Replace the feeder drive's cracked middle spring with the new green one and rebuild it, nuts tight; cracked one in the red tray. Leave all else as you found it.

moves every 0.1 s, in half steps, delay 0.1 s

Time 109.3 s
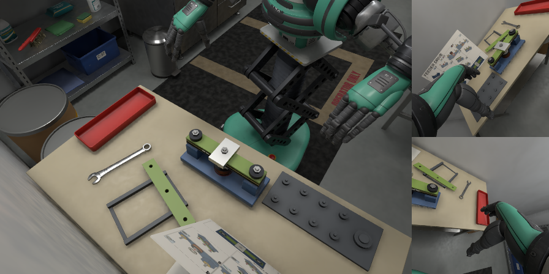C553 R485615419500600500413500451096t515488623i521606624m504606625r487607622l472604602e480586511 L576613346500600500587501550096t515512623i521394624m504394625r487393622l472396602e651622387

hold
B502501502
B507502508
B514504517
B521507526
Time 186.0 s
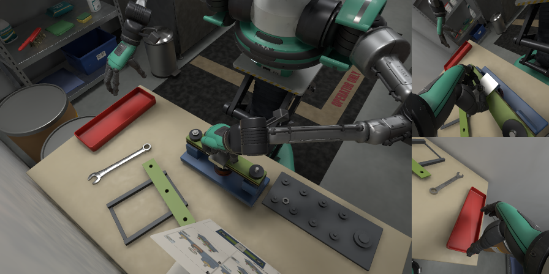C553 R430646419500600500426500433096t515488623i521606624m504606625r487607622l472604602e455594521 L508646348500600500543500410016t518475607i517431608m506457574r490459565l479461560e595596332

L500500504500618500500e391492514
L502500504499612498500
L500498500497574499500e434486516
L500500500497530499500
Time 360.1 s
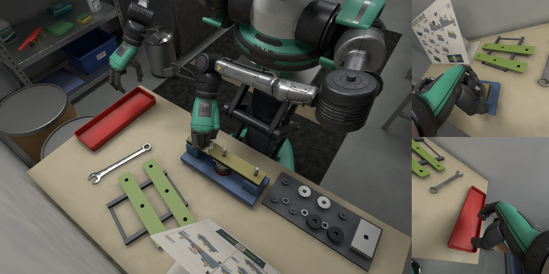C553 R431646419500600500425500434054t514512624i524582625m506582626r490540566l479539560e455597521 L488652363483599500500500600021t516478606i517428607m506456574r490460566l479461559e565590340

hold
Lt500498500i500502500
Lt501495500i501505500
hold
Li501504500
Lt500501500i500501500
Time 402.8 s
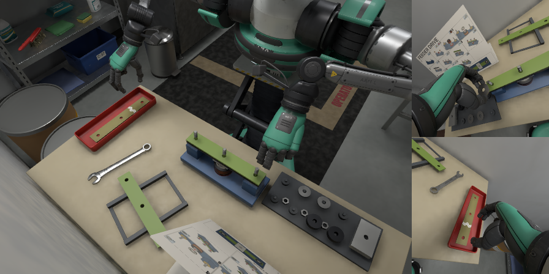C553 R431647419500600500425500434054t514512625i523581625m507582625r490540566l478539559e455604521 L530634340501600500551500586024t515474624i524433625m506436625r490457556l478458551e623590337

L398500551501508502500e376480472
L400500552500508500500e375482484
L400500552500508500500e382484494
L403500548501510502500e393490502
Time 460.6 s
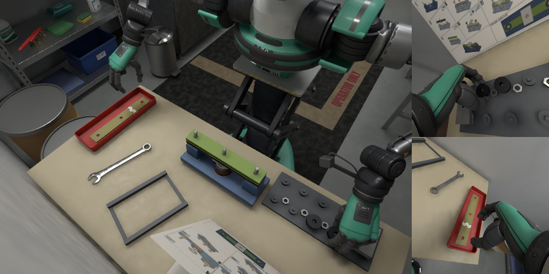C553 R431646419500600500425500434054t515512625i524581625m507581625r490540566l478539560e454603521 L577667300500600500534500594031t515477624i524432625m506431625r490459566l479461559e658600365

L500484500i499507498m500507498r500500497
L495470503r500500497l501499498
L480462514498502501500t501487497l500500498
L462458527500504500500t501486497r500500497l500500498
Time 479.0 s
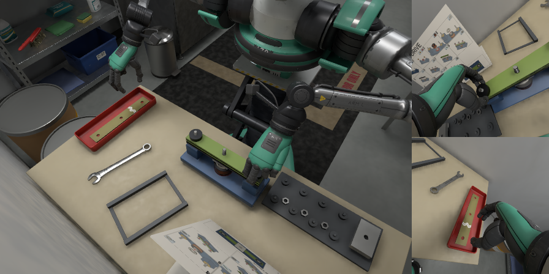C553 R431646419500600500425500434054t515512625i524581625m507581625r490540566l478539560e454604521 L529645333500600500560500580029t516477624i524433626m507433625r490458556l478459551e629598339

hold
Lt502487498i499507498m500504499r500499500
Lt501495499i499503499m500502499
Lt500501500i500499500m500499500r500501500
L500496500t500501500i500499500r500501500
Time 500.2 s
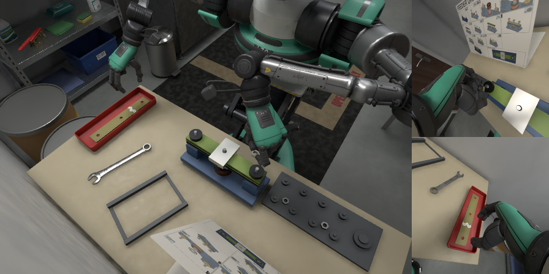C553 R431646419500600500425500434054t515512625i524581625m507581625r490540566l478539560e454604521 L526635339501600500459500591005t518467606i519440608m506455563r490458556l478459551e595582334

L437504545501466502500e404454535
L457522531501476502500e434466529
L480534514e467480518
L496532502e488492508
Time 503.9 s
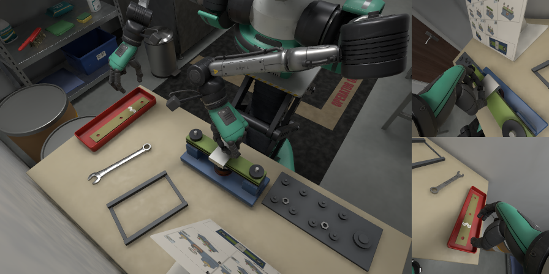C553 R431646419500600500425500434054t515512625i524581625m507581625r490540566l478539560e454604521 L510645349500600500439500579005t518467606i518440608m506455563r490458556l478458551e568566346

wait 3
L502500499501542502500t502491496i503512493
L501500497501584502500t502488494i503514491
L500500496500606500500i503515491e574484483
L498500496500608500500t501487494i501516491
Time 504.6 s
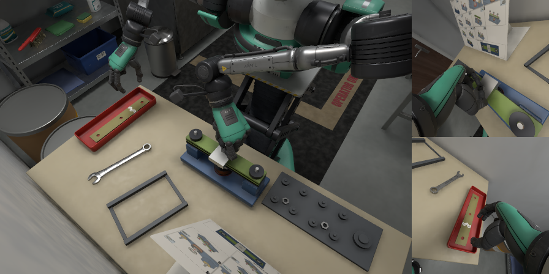C553 R431646419500600500425500434054t515512625i524581625m507581625r490540566l478539560e454604521 L510645349500600500472500596005t519467606i520440608m506454562r490457556l478458551e578564344

L498500496500606500500e596502479
L500500496500606500500
L498500496500606500500e605522484
L497500499500604500500
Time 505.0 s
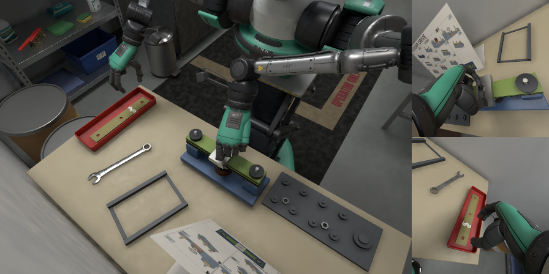C553 R431646419500600500425500434054t515512625i524581625m507581625r490540566l478539560e454604521 L510645348500600500548500588005t519468607i520441609m506454562r490457556l478458551e599566340

L497500499500600500500
L498500501500596500500e567530497
L500500500500590500500
L498500501501584502500
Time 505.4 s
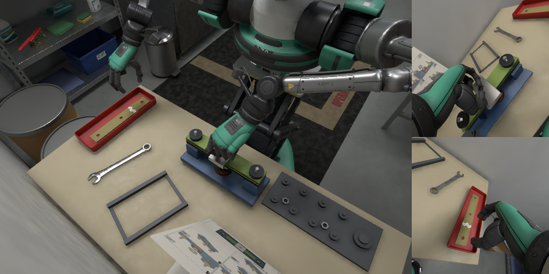C553 R431646419500600500425500434054t515512625i524581625m507581625r490540566l478539560e454604521 L509645347501600499594500535005t519468607i520441609m506454562r490457556l478458551e613572339

L498502501503580501500e521562483
L498502501502580499500e506586475
L500502500502584499500e487586477
L501502502500590500500
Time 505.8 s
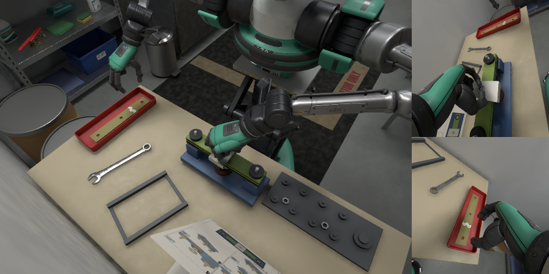C553 R431646419500600500425500434054t515512625i524581625m507581625r490540566l478539560e454604521 L508645347500600500599500485005t519468607i520441609m506454562r490457556l478458551e615583336

L501502502500598500500
L499502503502606499500
L499502503502608499500
L501502502502608499500e405514496
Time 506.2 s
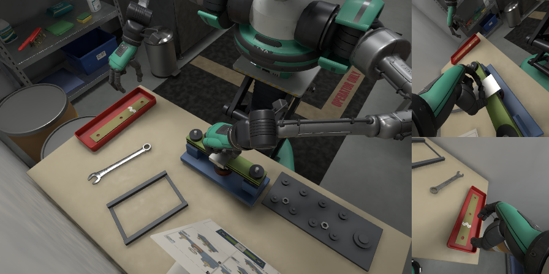C553 R431646419500600500425500434054t515512625i524581625m507581625r490540566l478539560e454604521 L508645348500600499567499426005t519468607i520441609m506454562r490457556l478458551e605593332

L501502502500608500500
L501502502499608498500e399500510
L503502501499608498500e402490518
L502502499499586498500
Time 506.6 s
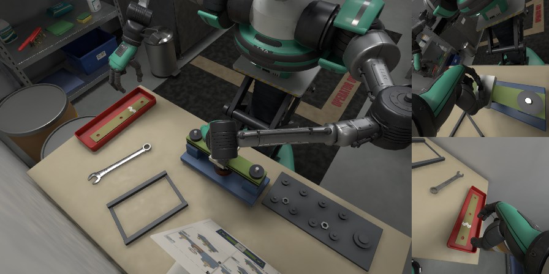C553 R431646419500600500425500434054t515512625i524581625m507581625r490540566l478539560e454604521 L508645348499600500496500400005t519468607i520441609m506454562r490457556l478458551e586595333

L501502497499544498500
L501502497
hold
hold
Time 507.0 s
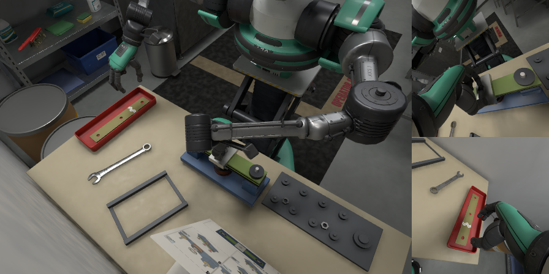C553 R431646419500600500425500434054t515512625i524581625m507581625r490540566l478539560e454604521 L508645349499600501459500409005t519468607i520441609m506454562r490457556l478458551e576594335

L501504497499498498500t501493497i500508496
L503506496499496498500t501500500i500501500
L503506496499494498500t500501500i500499500
L501504497499486498500t500502500i500498500
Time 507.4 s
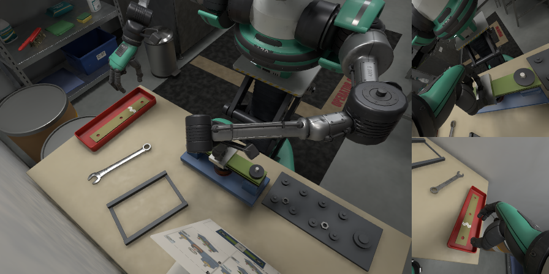C553 R431646419500600500425500434054t515512625i524581625m507581625r490540566l478539560e454604521 L508645349499600501460500408005t519468607i520440609m506454562r490457556l478458551e577594335

L501504497499450498500t500503501i500498500e540498490
L501500497497410499500t500504500i500498500
L503498496499388498500t499507501i499492499m500501504r500501502l500502503e600492486
L501496497500382500500t499504500i499491499m500501506r500502506
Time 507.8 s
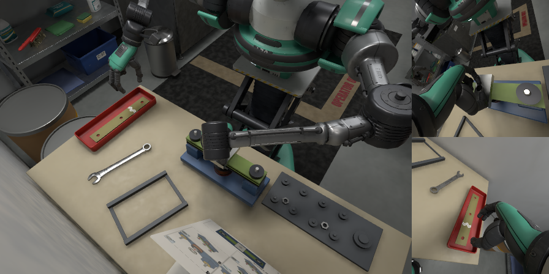C553 R431646419500600500425500434054t515512625i524581625m507581625r490540566l478539560e454604521 L508646348500600499514499401012t519473607i520436609m506455563r490458556l478458551e590594332

L501496497500382500500t498502499i497494498l501502506e605482501
L502498499500384500500t499500499i498499499m500500506r500501503
L500496500499392503500m500500505r500500502
L501498502499398503500i500502500m500501505r500500502l500500502e563460517
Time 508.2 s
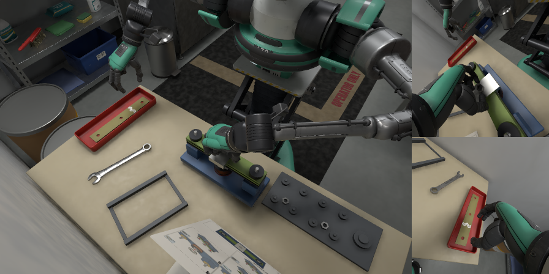C553 R431646419500600500425500434054t515512625i524581625m507581625r490540566l478539560e454604521 L509646347501600499582499442017t517475606i517430607m506456571r490460562l479461557e609590333

L502496499501406502500l500500502
L502496499500412500500r500500502
L503500501500416500500m500500501r500500502l500500501
L501500502500414500500r500500502l500500501e498492501
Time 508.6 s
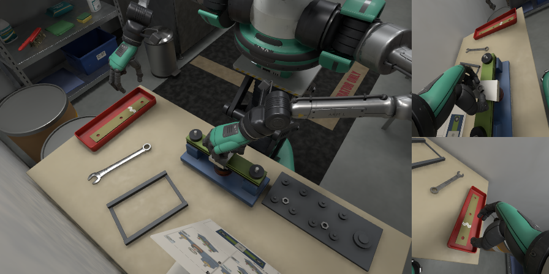C553 R431646419500600500425500434054t515512625i524581625m507581625r490540566l478539560e454603521 L509645347501600500600499496016t517475606i517432607m506457574r490459564l478461559e615584336

L501498502498410501500e482516491
L500498500497402499500
L500496500498394501500
L501498502500386500500e403472495
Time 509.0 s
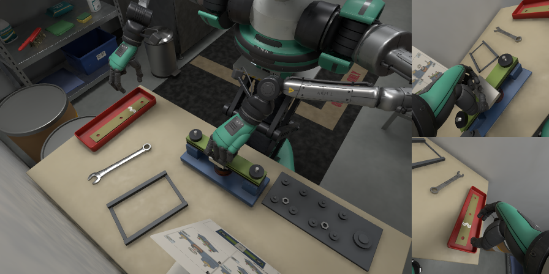C553 R431646419500600500425500434054t515512625i524581625m507581625r490540566l478539560e454604521 L509645347500600500575500566016t517475606i517432607m506456574r490459566l478461559e608583334

L501498502499382498500
L501498502498382496500e377470512
L502500504498384496500
L502500504498384496500e391468532
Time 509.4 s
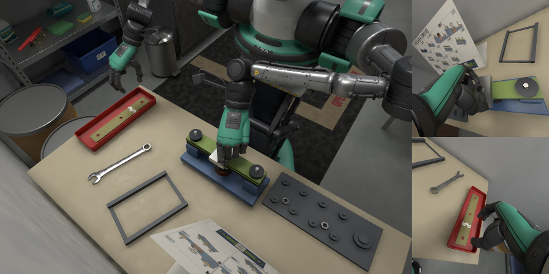C553 R431646419500600500425500434054t515512625i524581625m507581625r490540566l478539560e454604521 L510645348499600500501500600016t517475606i517432607m506456574r490459566l478461559e585578336

L501502506501382497500e401446547
L500498504499400498500e419440554
L500496504499442498500
hold
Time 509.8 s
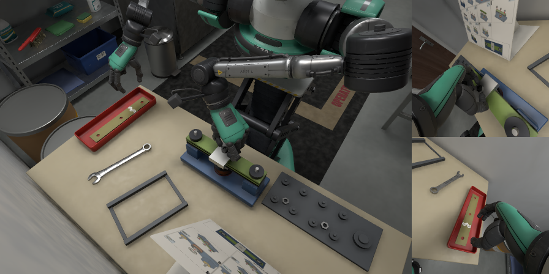C553 R431647419501600500425500434054t515512625i524581625m507581625r490540566l478539560e454604521 L509645349500600500439500580016t517475606i517432607m506456574r490459566l478461559e569569344

L502498499
hold
hold
Lt500498500i500501500
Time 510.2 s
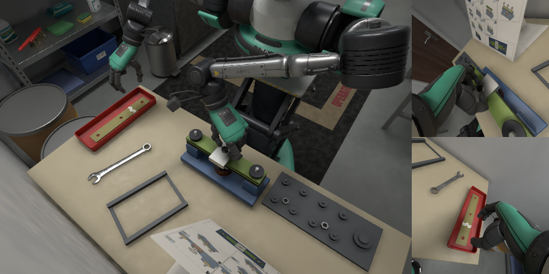C553 R431646419500600500425500434054t515512625i524581625m507581625r490540566l478539560e454604521 L510645349500600500439500579016t517475606i517432607m506456574r490459566l478461559e569569344

L500500500500502500500t500495500i500504501
L502500499500504500500
Li500505500
L500500500500502500500t500498500i500505500
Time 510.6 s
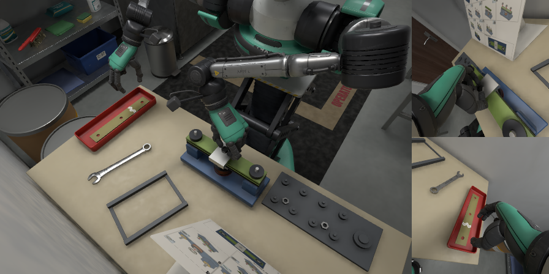C553 R431646419500600500425500434054t515512625i524581625m507581625r490540566l478539560e454604521 L510645349500600500440500580009t517470606i517435608m506457574r490459566l478461559e570569344

L500500500500504500500i501505500
Lt500498500i501505500
L500498500500510500500t500497500
L499498498500548500500t500499499i500503498e525486497
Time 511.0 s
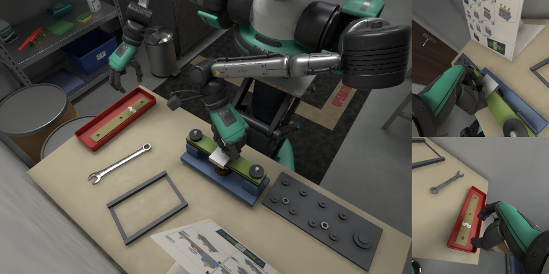C553 R431646419500600500425500434054t515512625i524581625m507581625r490540566l478539560e454604521 L510645348500600500443500582006t517469607i518440609m506457574r490459566l478461559e570569344

L498500496500590500500t501494496i501507495m500500498r500500498l501500498
L501500497500612500500t501489494i502512493m500500497r500500497e582486481
L501498497500616500500t502487494i503513493m500500497l501500497
L499498498500614500500t501486494i503514493m500500497r500500497e608504480
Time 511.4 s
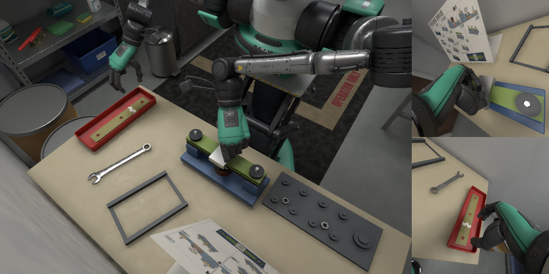C553 R431646419500600500425500434054t515512625i524581625m507581625r490540566l478539560e454604521 L509645348500600500502500600005t518468606i518440608m506456572r490460564l479461558e580566342

L499500498501614502500t501486493m500500497r500500497l501500498
L497500499503616501500m500500497l501500498e614530488
L497500499500614500500t503486493i496513492m500500497r500500497l500500498
L497500499500602500500
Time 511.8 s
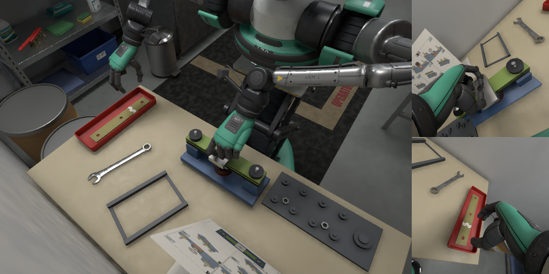C553 R431646419500600500425500434054t515512625i524581625m507581625r490540566l478539560e454604521 L509645348501600500575499566003t516467607i526442608m506456568r490460561l479460555e603570338

L498500501500588500500t504486492m500500497r500499497l500500498e547524500
L498500501501582502500
L498500501501580502500t505487492i496514491m500500497r500499498l500499498e514540491
L498500501501580502500e505566482
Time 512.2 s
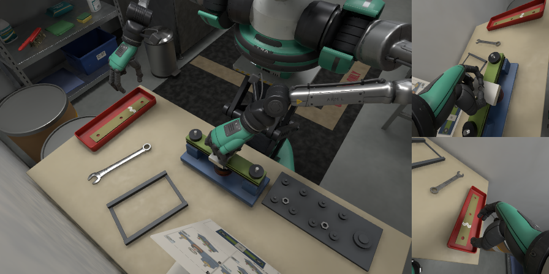C553 R431646419500600500425500434054t515512625i524581625m507581625r490540566l478539560e454604521 L509645348500600500600500501003t516467607i523441609m506456565r490459558l479460553e615578337

L497500499500584500500e492580479
L497502499500594500500i503514492m500499499r499499499l500499499e470578479
L498502501500602500500
L499502503500610500500
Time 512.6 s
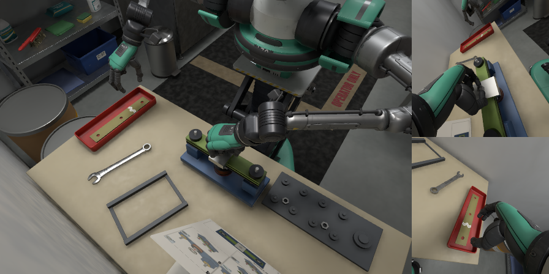C553 R431646419500600500425500434054t515512625i524581625m507581625r490540566l478539560e454604521 L508645348500600500580500440004t520467607i518440609m506456563r490458556l478459551e609592333

L501502502500616500500
L501502502500618500500
L501502502500618500500e389506504
L501502502499618498500e391490514
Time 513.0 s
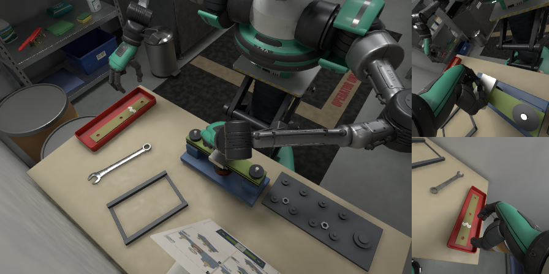C553 R431646419500600500425500434054t515512625i524581625m507581625r490540566l478539560e454604521 L508645348499600500520500402005t520467607i518440609m506455563r490458556l478459551e595597332

L501502502498610496500
L501502502498570496500e436492515
L500502500499528498500
hold
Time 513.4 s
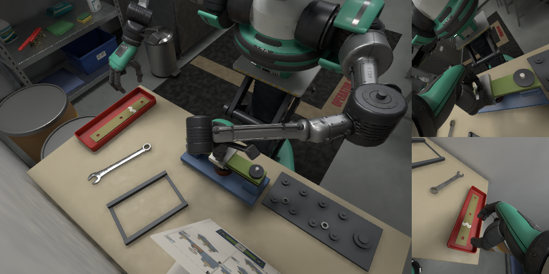C553 R431647419500600500425500434054t515512625i524581625m507581625r490540566l478539560e454604521 L508645349499600501459501409005t520467606i518440609m506455563r490458556l478459551e576595335

hold
L502502499497498499500t500490495i502511494r500499500
L500502500497496499500t500497498i501504498
L500502500497494499500t500501500i500499500r500501500
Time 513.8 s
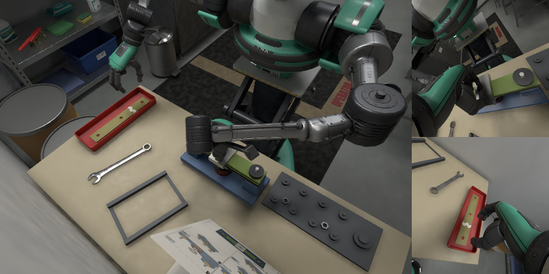C553 R431646419500600500425500434054t515512625i524581625m507581625r490540566l478539560e454604521 L508645349499600501460500408005t520468606i518440609m506455563r490457556l478459551e577595335

L500502500499486498500t500502500r500501500
L499502498499450498500t500503500i499498500
L501500497499410498500t500503500i499498500e575498485
L502498495498388501500t499506500i499493499m500500502r500500501l500501501
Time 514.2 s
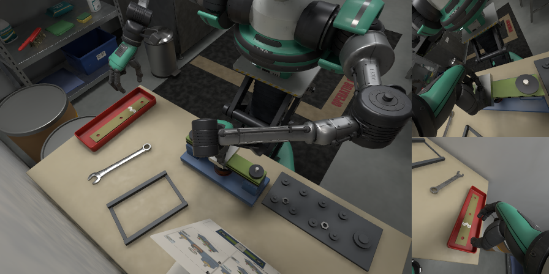C553 R431647419501600500425500434054t515512625i524581625m507581625r490540566l478539560e454604521 L508646348500600500493500400009t520470606i518438609m506455563r490458556l478459551e584596333

L503498496498384501500i499491499m500501506r500502503l501502503e605488492
L501498497500384500500t498503500i499494499m500502507r500501506l501502505
L502496499501384502500i500498500m500501507
L502498499501390502500i500501500m500500505r500500503e584472513
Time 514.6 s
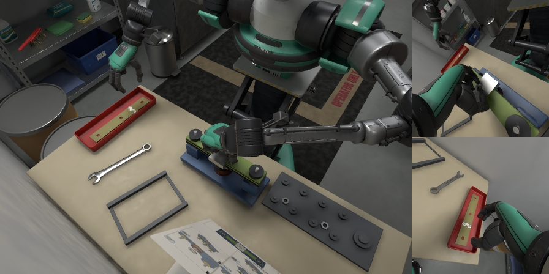C553 R431646419500600500425500434054t515512625i524581625m507581625r490540566l478539560e454604521 L508646348501600500569499428016t518475606i517430608m506457570r490460561l479461556e605593332

L502498499499398503500m500499504r500500502l500500502
L502496499498406501500r500500502e543454515
L503498501500412500500r500500502l500500502
L502498499500416500500r500500502
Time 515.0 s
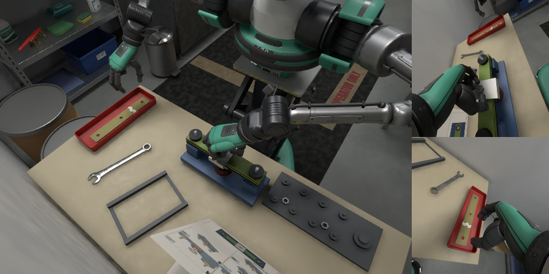C553 R431646419500600500425500434054t515512625i524581625m507581625r490540566l478539560e454604521 L509646347501600500599499489016t518475606i517431608m506456574r490460564l478461558e615585336

L503500501500414500500r500500502l501500502e496488502
L503500501498410501500
L500498500498404501500
L500496500498394501500
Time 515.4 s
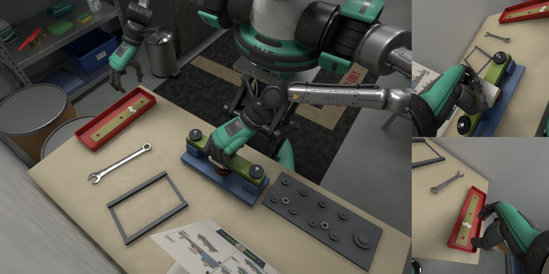C553 R431646419500600500425500434054t515512625i524581625m507581625r490540566l478539560e454604521 L509646348500600500591500542016t518475606i517431608m506456574r490460566l479461559e614583336

L501498502500386500500e399472497
L501500502499382498500
L500498500499382498500e379478511
L502502504499382498500
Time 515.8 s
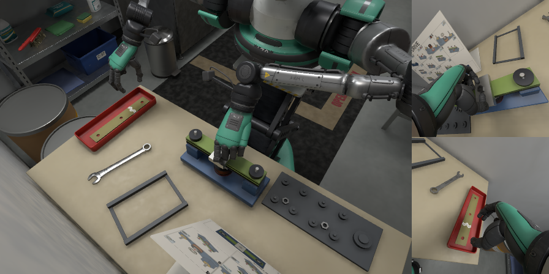C553 R431646419500600500425500434054t515512625i524581625m507581625r490540566l478539560e454604521 L510646348499600501522499598016t518475606i517431608m506456574r490460566l479461560e590577335

L502500504498384496500e389482528
L501498506500384496500e400452545
L501496506499400498500e421438553
L500498504499442498500
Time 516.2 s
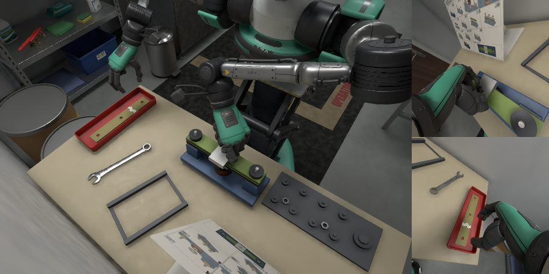C553 R431646419500600500425500434054t515512625i524581625m507581625r490540566l478539560e454604521 L510646348500600500452500588016t518475606i517431608m506456574r490460566l479461560e574573340

hold
hold
L502500499
L501500502500500500500
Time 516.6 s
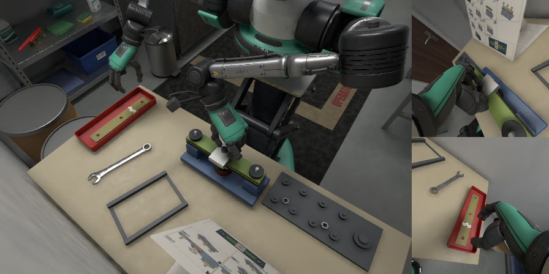C553 R431646419500600500425500434054t515512625i524581625m507581625r490540566l478539560e454604521 L510646348500600500439500579016t518475606i517431608m506456574r490460566l479461560e569569344

Lt499498500i500502500
Lt500495500i501505500
L500498500500502500500i501505500
L501500497500504500500i501505500
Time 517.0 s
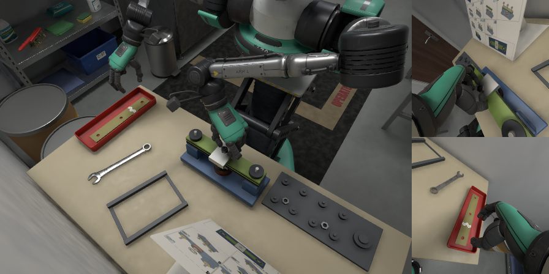C553 R431646419500600500425500434054t515512625i524581625m507581625r490540566l478539560e454604521 L510646349500600500439500579011t517471606i518435608m506456574r490460566l479461560e569569344

Lt500498500i500505500
L500500500500502500500i500505500
L501498502500502500500t500503500i501505500
L500498500500504500500
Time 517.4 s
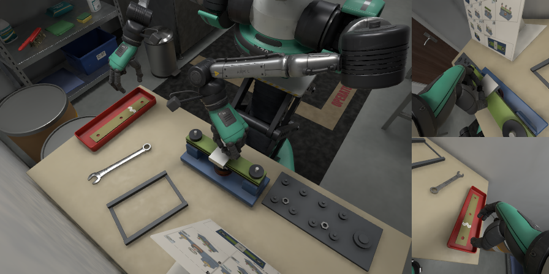C553 R431646419500600500425500434054t515512625i524581625m507581625r490540566l478539560e454604521 L510646349500600500440500580007t517470607i518439608m506456574r490460566l479461560e569569344

L500500500500506500500t501496498i501504497m500500499l500500499
L500500500500540500500t501489496i501509494m500500497r500500497l500500498e521490497
L497500499500582500500t501485494i502512492l501500497
L498498496500608500500m500500497r500500497e578482483
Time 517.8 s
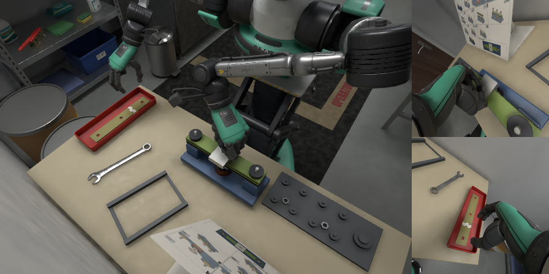C553 R431647419501600500425500434054t515512625i524581625m507581625r490540566l478539560e454604521 L510646348500600500466500594005t517469606i518441608m506456572r490460564l479461558e574567343

L498498496502616499500t502486494i503514492m500500497r500500497l501499497
L499498498502616499500m500500497e607504478
L499500498500616500500m500500497r500500497l500500498
L499500498501616502500m500500497r500500497l500500498e614526488
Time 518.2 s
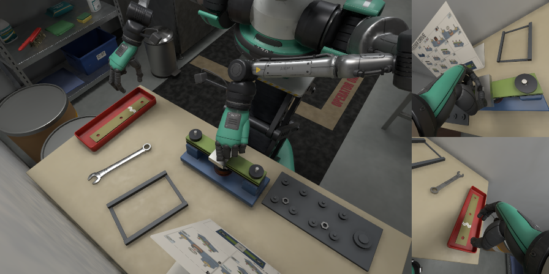C553 R431646419500600500425500434054t515512625i524581625m507581625r490540566l478539560e455604521 L509646348501600500538499593005t518468607i518440608m507456569r490460561l479460555e590567340

L499500498501614502500
L499500498500604500500t501487493m500500497r500499497l500499498
L500502500500590500500
L500502500502582499500e530522499
